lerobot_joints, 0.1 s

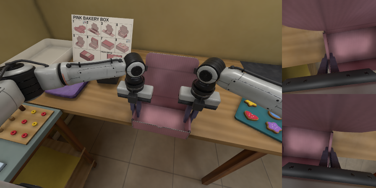R joints 73 25 -81 86 74 -91 61, 496 -104 891, 1 0 -100, -2 -100 0, 9. L joints 74 29 -84 91 76 -88 60, 481 121 883, 0 0 -100, -2 -100 0, 9. Torso joints 405. Base. Head 13 46. Camera 147 19 1375, 67 16 -72, 23 -97 0
{"right_j1.pos": 73.2, "right_j2.pos": 24.9, "right_j3.pos": -80.7, "right_j4.pos": 86.2, "right_j5.pos": 74.2, "right_j6.pos": -90.9, "right_j7.pos": 61.0, "right_grip.pos": 7, "left_j1.pos": 73.9, "left_j2.pos": 29.0, "left_j3.pos": -83.7, "left_j4.pos": 90.6, "left_j5.pos": 76.1, "left_j6.pos": -88.5, "left_j7.pos": 60.1, "left_grip.pos": 7, "t1.pos": 405.1, "forward.pos": 0.0, "left.pos": 0.0, "turn_left.pos": 0.0, "pan.pos": 13.5, "tilt.pos": 46.3}

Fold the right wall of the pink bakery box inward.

{"right_j1.pos": 73.0, "right_j2.pos": 24.9, "right_j3.pos": -80.4, "right_j4.pos": 86.1, "right_j5.pos": 74.7, "right_j6.pos": -91.3, "right_j7.pos": 61.2, "right_grip.pos": 6, "left_j1.pos": 73.9, "left_j2.pos": 28.9, "left_j3.pos": -83.8, "left_j4.pos": 90.5, "left_j5.pos": 76.2, "left_j6.pos": -88.5, "left_j7.pos": 59.5, "left_grip.pos": 6, "t1.pos": 404.7, "forward.pos": 0.1, "left.pos": -0.1, "turn_left.pos": 0.0, "pan.pos": 13.6, "tilt.pos": 46.3}
